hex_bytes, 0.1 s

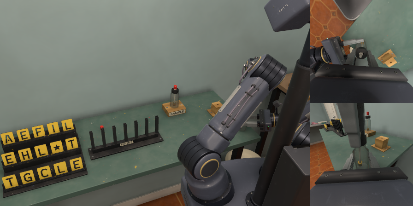R 422 845 1054, -95 21 24, 24 0 97, 42. L 422 783 1053, 0 100 0, -88 0 47, 35. Base. Camera 894, 0 58 82, 100 -1 0

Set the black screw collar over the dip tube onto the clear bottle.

7FF801805806803807A958007E77E1800800800FFF800800800
